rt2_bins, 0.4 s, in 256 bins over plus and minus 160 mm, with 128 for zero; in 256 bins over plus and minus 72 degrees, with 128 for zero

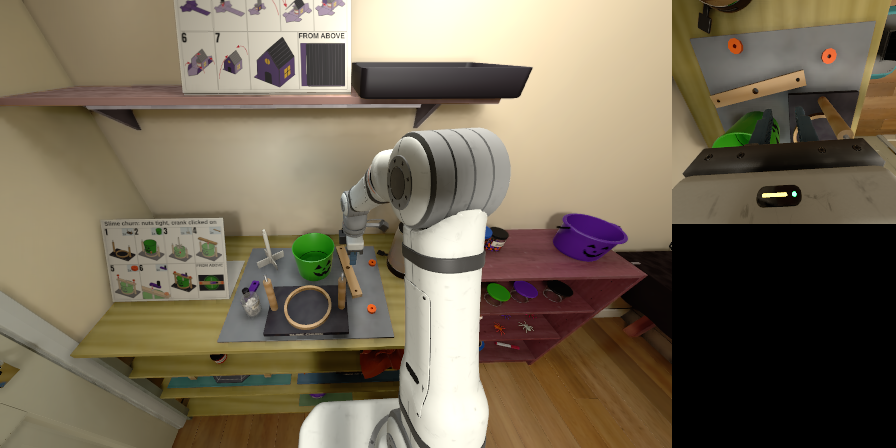R 538 68 179, 6 -1 -100, -100 0 -6, 32. Base. Camera 10 146 728, 79 -3 -61, -4 -100 0

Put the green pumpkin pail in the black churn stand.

0 149 189 126 128 126 169 180 128 128 128
